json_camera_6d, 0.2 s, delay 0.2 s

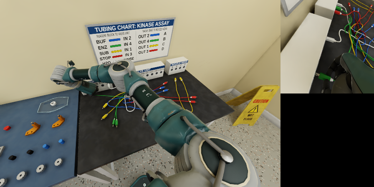R -331 -8 689, -31 45 84, 95 4 33, 2, tips 18 35 106, 18 58 108, 6 45 62, -10 43 55, -22 42 50. Base. Head -41 46. Camera 534, 0 -69 -72
{"arm": {"position": [-0.331, -0.008, 0.689], "rotation": [-0.115, -0.893, 0.435, 0.945, 0.036, 0.325], "gripper": 0.002, "thumb": [0.018, 0.035, 0.106], "index": [0.018, 0.058, 0.108], "middle": [0.006, 0.045, 0.062], "ring": [-0.010, 0.043, 0.055], "little": [-0.022, 0.042, 0.050]}, "base": [0.000, 0.000, 0.000], "head": [-0.707, 0.804]}

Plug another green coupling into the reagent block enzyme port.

{"arm": {"position": [-0.331, -0.009, 0.693], "rotation": [-0.114, -0.894, 0.433, 0.945, 0.037, 0.324], "gripper": 0.000, "thumb": [0.021, 0.050, 0.098], "index": [0.021, 0.043, 0.099], "middle": [0.006, 0.045, 0.062], "ring": [-0.010, 0.043, 0.055], "little": [-0.021, 0.042, 0.051]}, "base": [0.000, 0.000, -0.001], "head": [-0.707, 0.804]}
